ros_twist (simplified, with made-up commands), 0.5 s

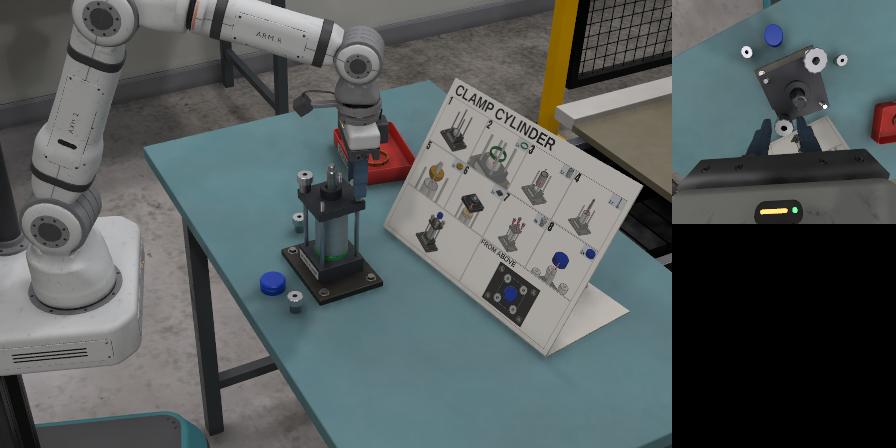R 552 -115 191, 0 0 -100, -2 100 0, 35. Camera 336 -1386 1027, 12 81 -58, 99 -14 0

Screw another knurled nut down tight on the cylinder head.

twist: {linear: {x: 0.000, y: 0.000, z: 0.001}, angular: {x: 0.00, y: 0.00, z: 1.31}}
gripper: {position: 0.035}
